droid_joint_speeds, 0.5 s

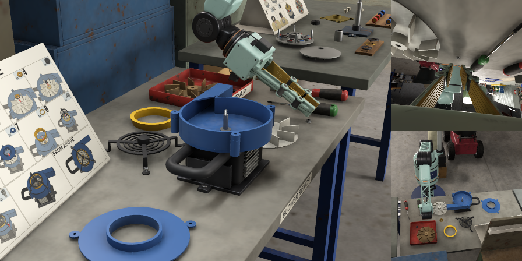R joints 34 59 93 -3 85 -2, 482 -326 49, -73 42 -54, -50 -87 0, 26. Torso joints 104. Base. Camera 817 1106 603, -3 -92 -40, -100 3 0

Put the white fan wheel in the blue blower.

[0.02, -0.48, 0.64, 0.02, -1.10, -0.03, 0.85, 0.000, 0.000, 0.000, 0.000]
